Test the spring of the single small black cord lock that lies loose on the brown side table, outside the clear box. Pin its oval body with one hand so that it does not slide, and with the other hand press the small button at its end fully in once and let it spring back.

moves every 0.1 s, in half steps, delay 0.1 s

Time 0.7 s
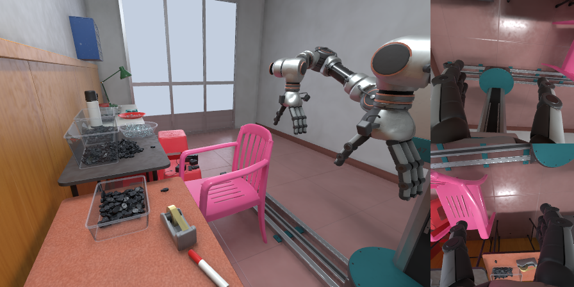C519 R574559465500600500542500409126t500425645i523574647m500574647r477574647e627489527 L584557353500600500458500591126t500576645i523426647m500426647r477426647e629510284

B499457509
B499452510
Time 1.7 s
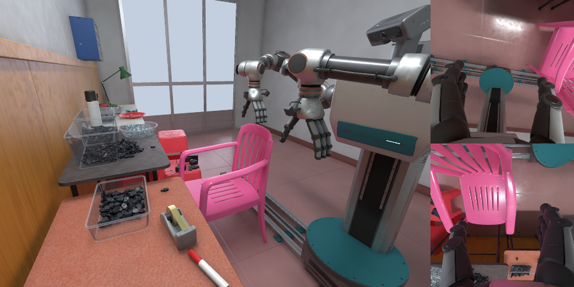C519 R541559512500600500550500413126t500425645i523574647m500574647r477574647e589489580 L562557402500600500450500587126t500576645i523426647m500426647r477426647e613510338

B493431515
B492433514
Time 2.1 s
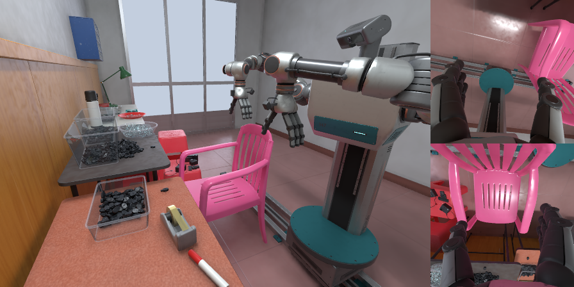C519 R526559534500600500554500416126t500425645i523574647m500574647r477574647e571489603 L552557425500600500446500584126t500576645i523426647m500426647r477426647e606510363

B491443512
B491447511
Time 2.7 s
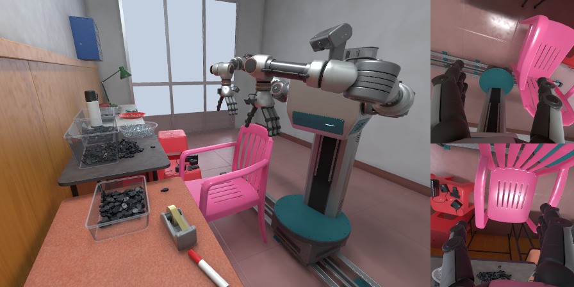C519 R511559558500600500558500418126t500425645i523574647m500574647r477574647e552489629 L541557450500600500442500582126t500576645i523426647m500426647r477426647e599510391

B496477505
B496484504
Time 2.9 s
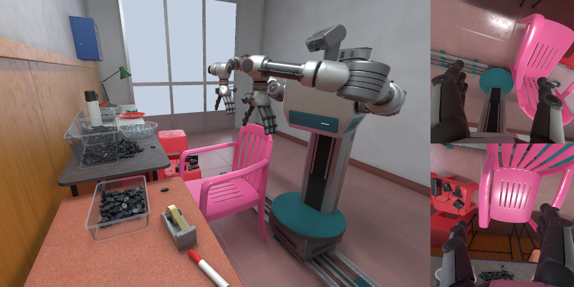C519 R508559562500600500558500419126t500425645i523574647m500574647r477574647e549489633 L540557455500600500442500581126t500576645i523426647m500426647r477426647e597510395

B498491502
hold
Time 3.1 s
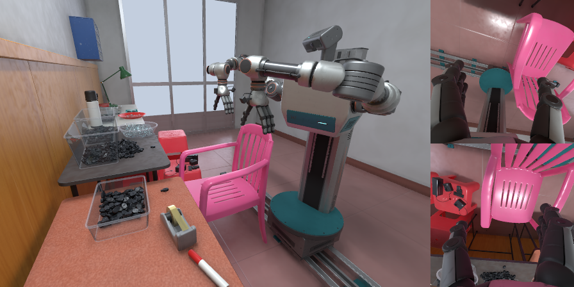C519 R507559564500600500559500419126t500425645i523574647m500574647r477574647e548489635 L539557456500600500441500581126t500576645i523426647m500426647r477426647e597510397

hold
hold
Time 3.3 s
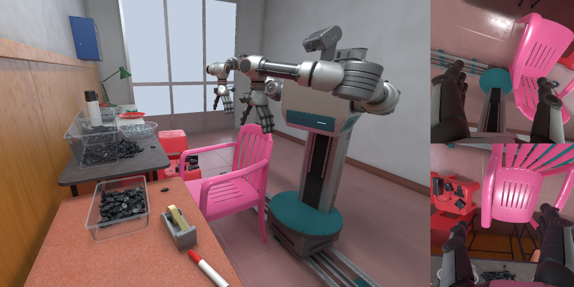C519 R507559563500600500559500419126t500425645i523574647m500574647r477574647e548489635 L539557456500600500441500581126t500576645i523426647m500426647r477426647e597510397

hold
hold
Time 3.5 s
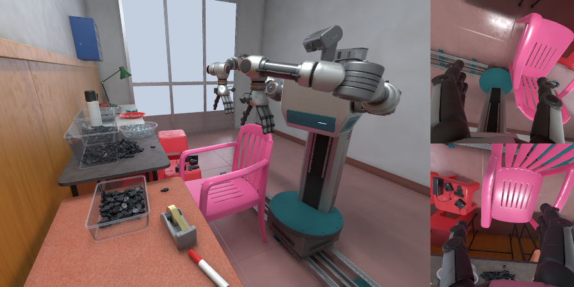C519 R507559563500600500559500419126t500425645i523574647m500574647r477574647e548489635 L539557456500600500441500581126t500576645i523426647m500426647r477426647e597510397

hold
hold
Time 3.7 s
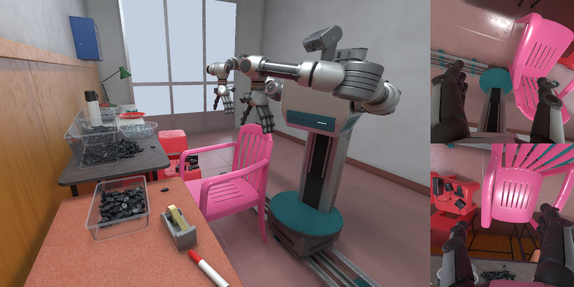C519 R507559563500600500559500419126t500425645i523574647m500574647r477574647e548489635 L539557456500600500441500581126t500576645i523426647m500426647r477426647e597510397

R495504491491502500500 L493502499500502504500
R489508483480504501500 L486504498498504510500
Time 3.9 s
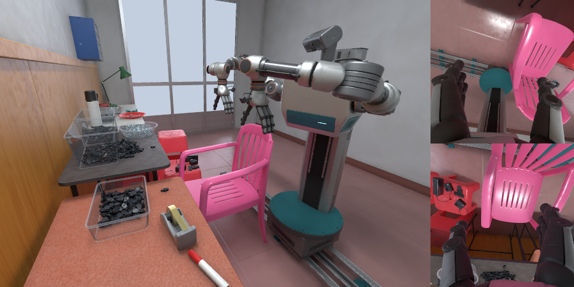C519 R507559562500600497558498419126t500425645i523574647m500574647r477574647e548490636 L539557456499600500442499581126t500576645i523426647m500426647r477426647e597510397

R484512477472504499500 L478506498496504513500
R482514473467504497500 L475508495495506516500
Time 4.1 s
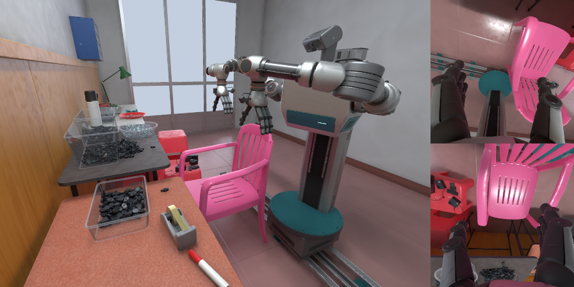C519 R505560560500599487557489419126t500425645i523574647m500574647r477574647e548494638 L536558456494600499443498582126t500576645i523426647m500426647r477426647e597510397

R482514473463504494500 L474510493498506517500
R483514471462504492500 L474510493498506517500
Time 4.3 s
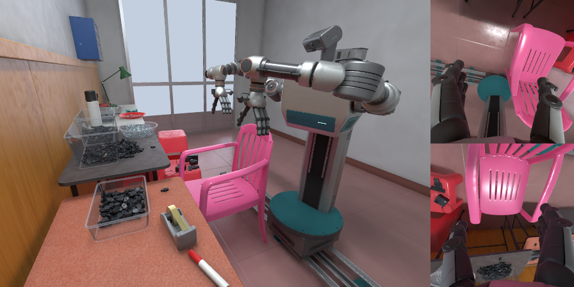C519 R503562556502596473555477420126t500425645i523574647m500574647r477574647e548499641 L533559455487599498445495584126t500576645i523426647m500426647r477426647e598511397

R480514470464504492500 L475508495498506517500
R476514467464504492500 L475508495498508517500
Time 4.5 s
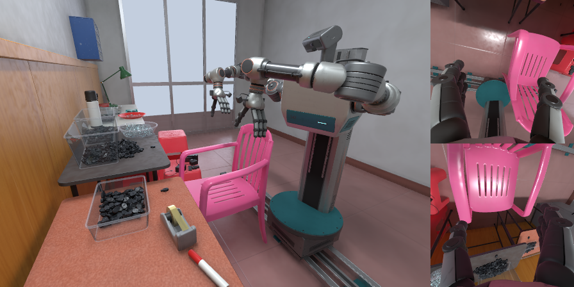C519 R501563553505592460553464423126t500425645i523574647m500574647r477574647e548504642 L530560454481598497448492585126t500576645i523426647m500426647r477426647e598511396

R474516464463504494500 L472510494497508520500
R472516458463504494500 L472510494497508520500
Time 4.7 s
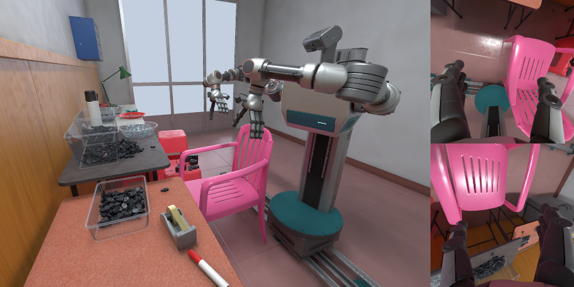C519 R498565548507585448551452429126t500425645i523574647m500574647r477574647e547508643 L527561454474596497451490587126t500576645i523426647m500426647r477426647e599512395

R469516453463504494500 L470510495497508520500
R463518447463504494500 L468510494495508521500
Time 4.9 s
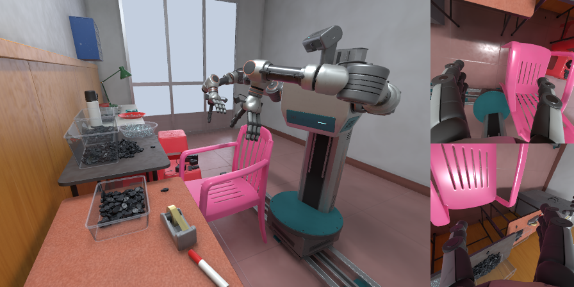C519 R495566543508577436549441435126t500425645i523574647m500574647r477574647e544513643 L523562453466594496455487588126t500576645i523426647m500426647r477426647e599513394

R461522434463506494500 L467512492496508522500
R460522424463508494500 L464512492497510524500
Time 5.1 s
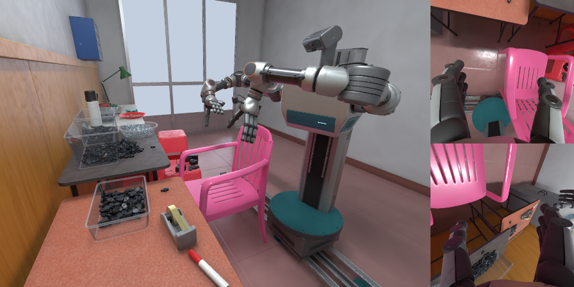C519 R490569536509567426546431444126t500425645i523574647m500574647r477574647e540519641 L519563452459591496459485590126t500576645i523426647m500426647r477426647e600514393

R460522415466508495500 L461512491495510525500
R461522408466510495500 L460512492494510528500
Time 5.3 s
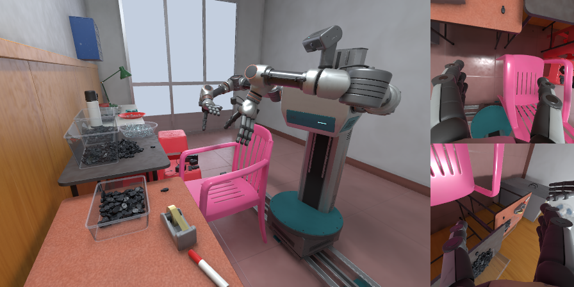C519 R486571526508556418543423452126t500425645i523574647m500574647r477574647e534526638 L515564451450586496464484592126t500576645i523426647m500426647r477426647e600515392

R463518402468514494500 L459512490494510528500
R465516401469514493500 L460514487494510528500
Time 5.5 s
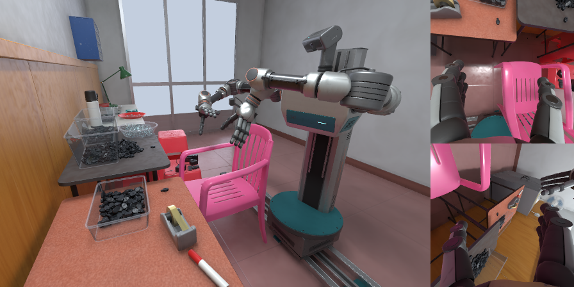C519 R482573515506545411538417460126t500425645i523574647m500574647r477574647e528534633 L510566450441581496470482594126t500576645i523426647m500426647r477426647e601517391

R465510401471516492500 L460514487494510528500
R462506400474520489500 L458514488496510527500
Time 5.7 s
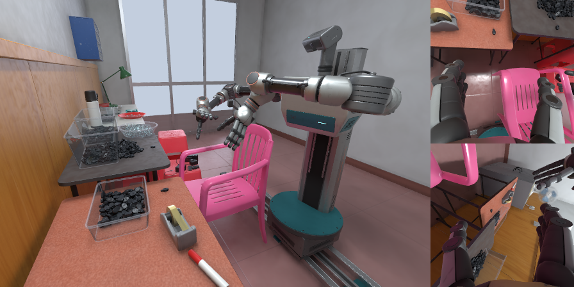C519 R478574504502535406534412467126t500425645i523574647m500574647r477574647e523542628 L505567449433574497475482595126t500576645i523426647m500426647r477426647e601519390

R460500401477520490500 L457512486497512529500
R458494402479520490500 L456514485495514530500
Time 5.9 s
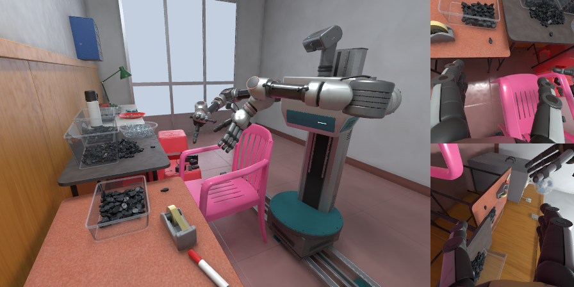C519 R473574493497527404527408473126t500425645i523574647m500574647r477574647e519550621 L500568448425567499482481596126t500576645i523426647m500426647r477426647e602523389

R456488401484520490500 L458514484495514530500
R456484401487518489500 L459512485495516530500
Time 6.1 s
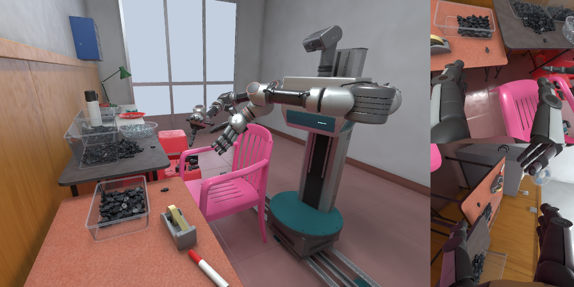C519 R468573482491521403522405477126t500425645i523574647m500574647r477574647e514556612 L495570446419558502489481598126t500576645i523426647m500426647r477426647e603526388

R458480402494514489500 L459512485495516530500
R459474404500512491500 L458512484497516529500
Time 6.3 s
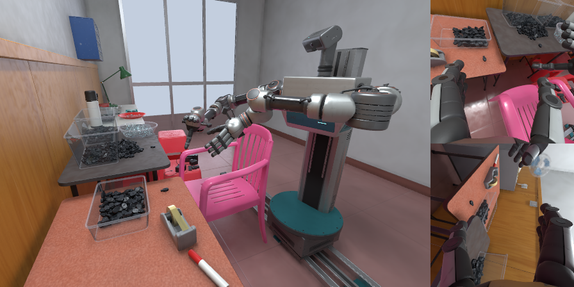C519 R463571472487519403516404478126t500425645i523574647m500574647r477574647e509558603 L490571445413549506497483598126t500576645i523426647m500426647r477426647e604530387

R457466408503510492500 L458510479495518530500
R455462409506508490500 L457510477496520531500
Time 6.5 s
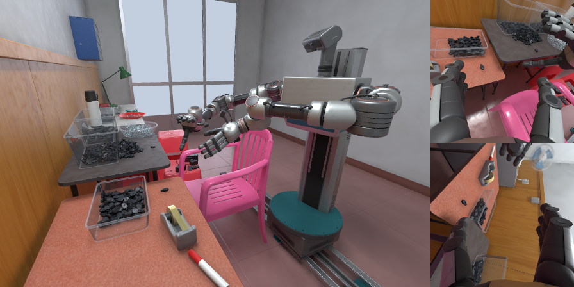C519 R458568461484521403512403477126t500425645i523574647m500574647r477574647e504554593 L485572443409539512506485599126t500576645i523426647m500426647r477426647e605535387

R454456411512506489500 L457512477496520531500
R451450415517504489500 L459512476493518531500
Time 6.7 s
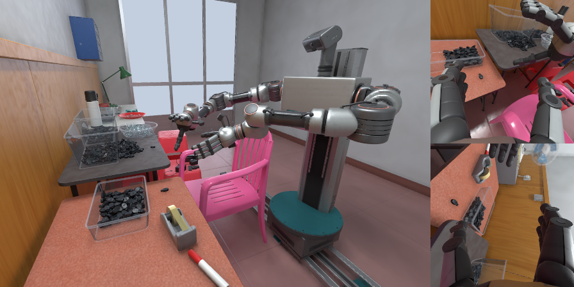C519 R453564451483525405508404473126t500425645i523574647m500574647r477574647e499546582 L480573440406529519516487598126t500576645i523426647m500426647r477426647e605539387

R450444420520502487500 L459508476495516530500
R448442426523500484500 L459506476497514529500
